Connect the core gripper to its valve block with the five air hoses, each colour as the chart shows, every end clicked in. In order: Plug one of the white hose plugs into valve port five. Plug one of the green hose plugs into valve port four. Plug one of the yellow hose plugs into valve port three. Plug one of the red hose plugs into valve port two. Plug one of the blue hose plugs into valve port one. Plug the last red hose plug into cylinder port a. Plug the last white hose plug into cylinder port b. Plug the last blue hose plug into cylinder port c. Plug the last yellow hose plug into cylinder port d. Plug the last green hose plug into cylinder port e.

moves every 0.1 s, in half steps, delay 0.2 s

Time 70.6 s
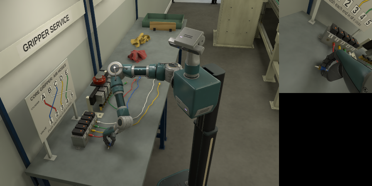C535 R447785519495600493409499541008t514533624i524555625m506556625r490543556l478542551e462691580

R502474497503554499500
R501478498500554500500
R497482501500554500500
R491490499500554500500
R483496497500554500500
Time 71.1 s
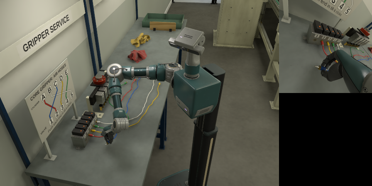C535 R446777519493600497440498580008t514533624i524555625m506557625r489543556l478542551e461691573

R479502499498554499500
R478504501498554499500
R478504501500554500500
R478506498500552500500e501508468
R478506498500552500500e501498468
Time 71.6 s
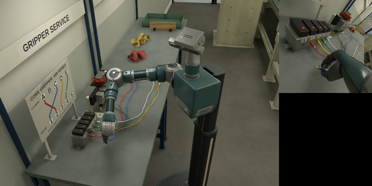C535 R441777519493600500487499599008t514533624i524555625m506557625r489543556l478542551e461695567

R475504499499552502500e502506473
R457502505500544500500
R443500510498534499500
R446500512500520500500
R460498509
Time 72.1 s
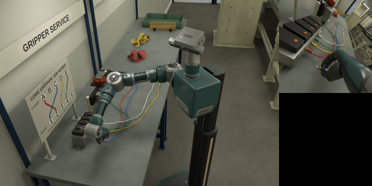C535 R433779519493600503529499596008t514533624i524555625m506557625r489543556l478542551e461698560

R481498505499500502500
hold
hold
hold
hold
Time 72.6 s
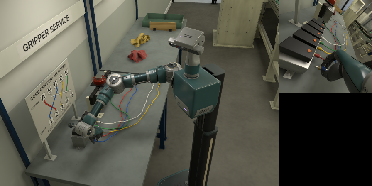C535 R424779522494600503538500593008t514533624i524555625m506557625r489543556l478542551e462699557

hold
R504500498
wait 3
R492500502502510501500
R483500506502520501500
R481500505
R484498504500506500500
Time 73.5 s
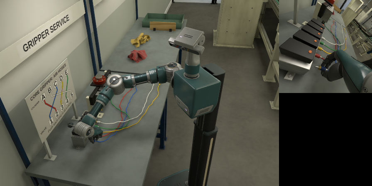C535 R423779522493600504540499592008t514533624i524555625m506557625r489543556l478542551e462700556

R488498504
R489498503
R487498502501500503500
R488496500
R493496500501500503500
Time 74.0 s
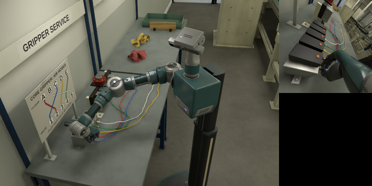C535 R418780523494600504547499588008t514533624i524555625m506557625r489543556l478542551e463701552

hold
hold
R491498499500500504500t504525490i497486495m500488495
R485496498500502507500t505528489i496485494m500487494
R483496497501502505500
